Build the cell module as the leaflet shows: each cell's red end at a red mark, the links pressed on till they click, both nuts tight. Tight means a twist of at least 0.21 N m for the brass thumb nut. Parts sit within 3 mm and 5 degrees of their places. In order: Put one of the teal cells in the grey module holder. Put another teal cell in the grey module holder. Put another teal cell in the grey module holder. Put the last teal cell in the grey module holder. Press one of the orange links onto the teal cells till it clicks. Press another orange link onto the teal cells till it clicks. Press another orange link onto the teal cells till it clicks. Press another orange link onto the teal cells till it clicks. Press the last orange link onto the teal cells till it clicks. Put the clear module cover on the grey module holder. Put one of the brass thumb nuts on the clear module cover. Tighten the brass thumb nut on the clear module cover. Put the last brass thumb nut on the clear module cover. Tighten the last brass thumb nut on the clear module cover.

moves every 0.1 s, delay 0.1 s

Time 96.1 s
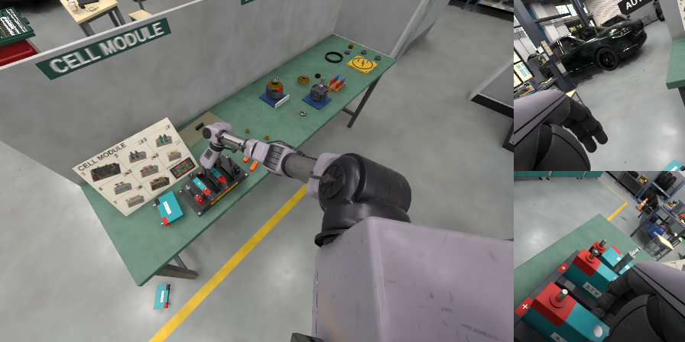C559 R447705372500600502431502427021t515530624i522566625m505566625r488543555l472540551e517632340 L468684170473594519595529491042t515482624i523425625m505425625r487424622l466424609e581623148

R500499501t501520493i499489497m500490496
Rt500507498i500496499m500497499
Rt500499500i500501500m500501500
R500498500
R500498500i500501500m500501500
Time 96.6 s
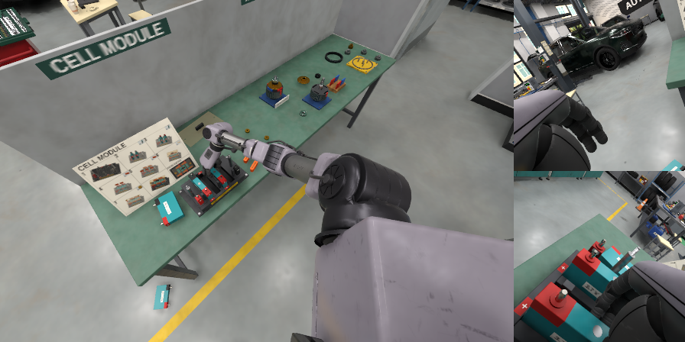C559 R447705373500600502431502427025t515528624i522568625m505567625r488543555l472540551e517632340 L468684170473594519595529491042t515482624i523425625m505425625r487424622l466424609e581623148

R500496500t500501500
R500489500501500501500t500499500i500502500m500502500
R500480501502500503500t500499500
R502472500506500506500t500494500i500505500m500505500r500499502l500499502
R503468499509500510500t500497500i500502500m500501500r500498506l500499504
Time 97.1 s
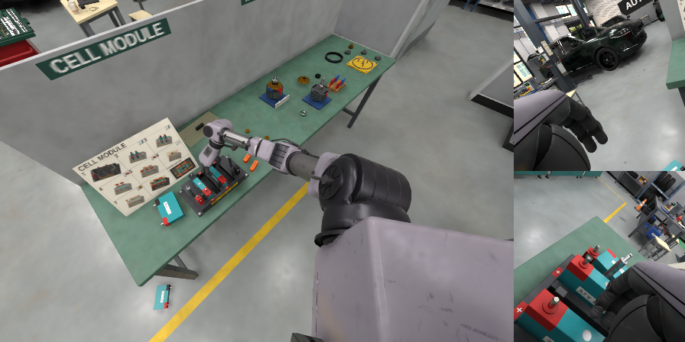C559 R447698373497600505431501427028t515527624i523570625m505570625r488543555l472540551e522631342 L468684170473594519595529491042t515482624i523425625m505425625r487424622l466424609e581623148

R503470498511500512500t500494500i500505500m500504500r500498507l501498505
R502472498511500514500t500497500i500502500m500502500r500498506l500499505
R502475497511500514500t500494500i501505500m500505500r500499505l500499504
R502480498510500512500t500493500i501507500m500507500l500500503
R501485498508499509500t500490500i501510500m500510500r500500502
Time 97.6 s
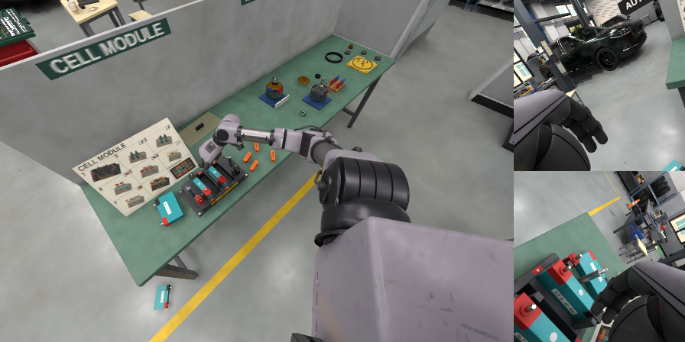C559 R447683373476594525431501428042t515519624i523576625m505575625r489540564l473538558e546625350 L468684170473594519595529491042t515482624i523425625m505425625r487424622l466424609e581623148

R501489499505499507500t500489500i501511500m500511500l500500501
R501494500503500504500t500489500i501511500m500511500
R500498500t500489500i501511500m500511500
Rt500489500i501511500m500511500
Rt500489500i501509500m500511500
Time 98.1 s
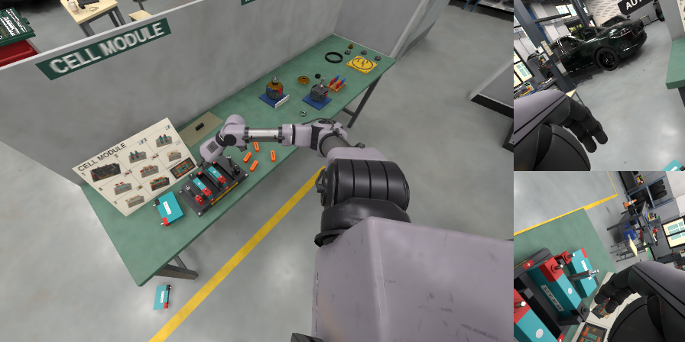C559 R447679372468590531431501428076t515503624i525594625m505593626r489540566l473538559e553619353 L468684170473594519595529491042t515482624i523425625m505425625r487424622l466424609e581623148

Rt500489499i501510499m500510500
Rt500491499m500508500
Rt500494499
R501501499
hold
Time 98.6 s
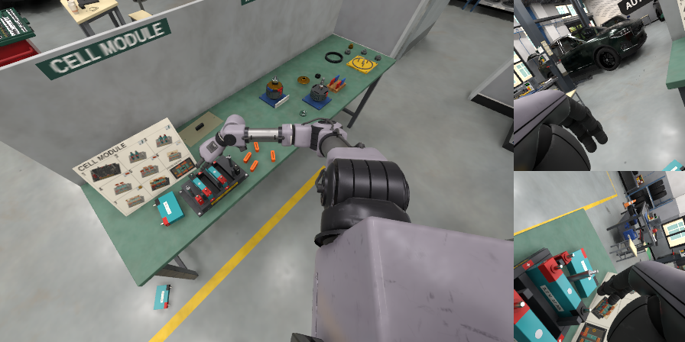C559 R447679372468590531431501428096t515488623i526606624m505606626r489540566l473538559e553619353 L468684170473594519595529491042t515482624i523425625m505425625r487424622l466424609e581623148

hold
hold
B501501501
B505505507
B513514519
B523524533
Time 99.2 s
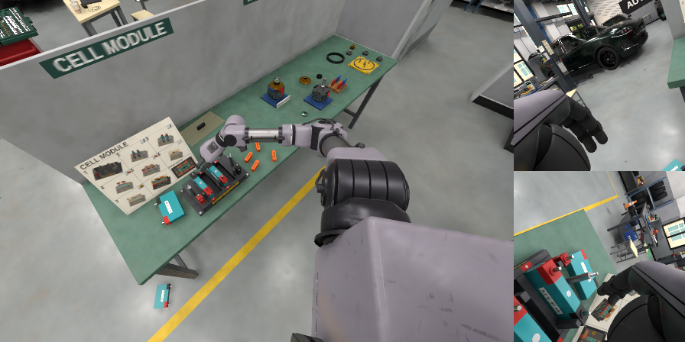C559 R448680372468590531431501428096t515488623i526606624m505606626r489540566l473538559e555619353 L469684170473594519595529491042t515482624i523425625m505425625r487424622l466424609e581623148

B532533546
B537540555
B541546561
B543548564
B542546562
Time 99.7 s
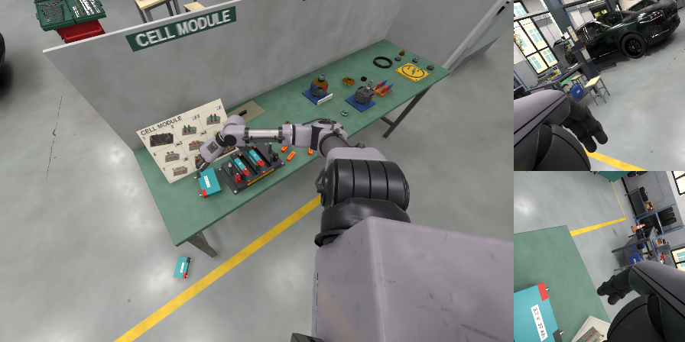C559 R447680372468590531431501428096t515488623i526606624m505606626r489540566l473538559e559619354 L468684170473594519595529491042t515482624i523425625m505425625r487424622l466424609e582623149

B539543559
B534537551
B528530541
B519521528
B510510514
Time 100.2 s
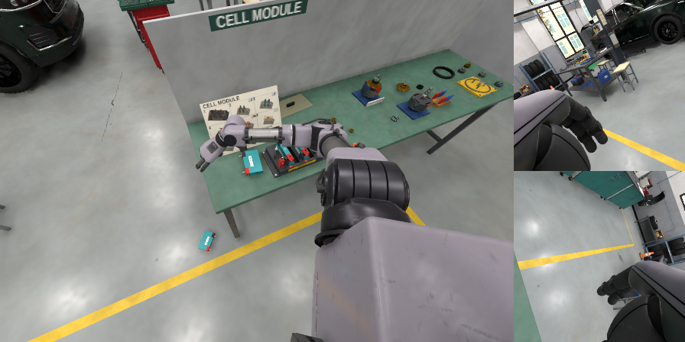C559 R447680372469590531431501428096t515488623i526606624m505606626r489540566l473538559e556619353 L468684169473594519595529491042t515482624i523425625m505425625r487424622l466424609e582623149

hold
hold
hold
hold
hold
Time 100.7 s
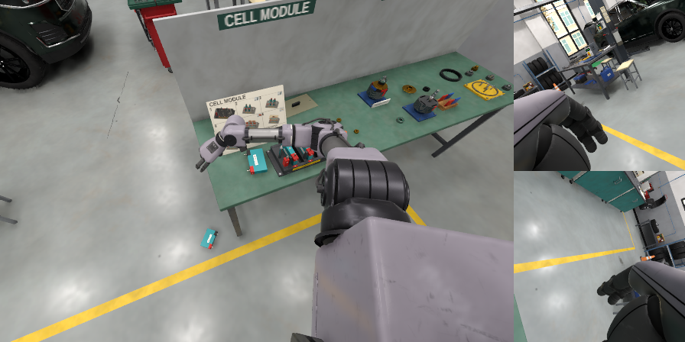C559 R447680372468590531431501428096t515488623i526606624m505606626r489540566l473538559e553619353 L468684170473594519595529491042t515482624i523425625m505425625r487424622l466424609e581623148

hold
R498504507499504500500
R497509515498508500500
R497513523498512502500
R501517530498514503500
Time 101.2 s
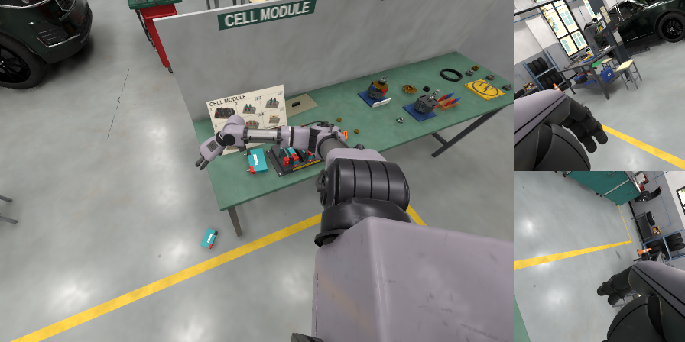C559 R447682376471590531426499433096t515488623i526606624m505606626r489540566l473538559e552621352 L468684170473594519595529491042t515482624i523425625m505425625r487424622l466424609e581623148

R508520535498516503500
R516521535498517502500
R527522531498516501500
R535521526498514500500
R541519521498512499500
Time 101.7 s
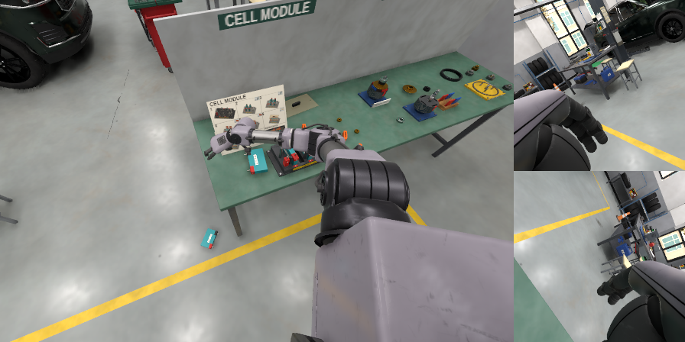C559 R455693393477591535410494457096t515488623i526606624m505606626r489540566l473538559e552623350 L468684170473594519595529491042t515482624i523425625m505425625r487424622l466424609e581623148

R544518516498511497500
R546517512498510496500
R547516509497508496500
R547516507497507496500
R547517507497506496500
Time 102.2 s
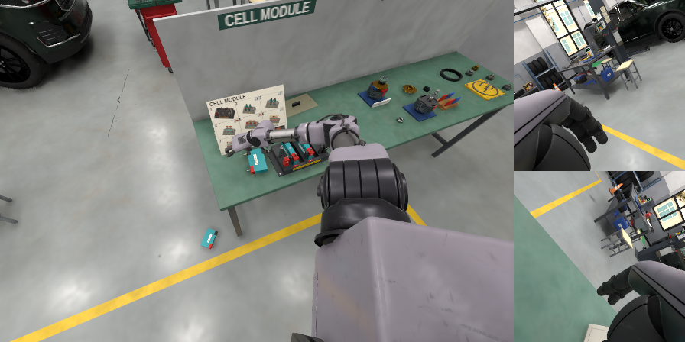C559 R479702400488593534403497474096t515488623i526606624m505606626r489540566l473538559e563614353 L468684170473594519595529491042t515482624i523425625m505425625r487424622l466424609e581623148

R542517505497505497500
R537517505498504498500
R527516504498502499500
R516515502
R506509501
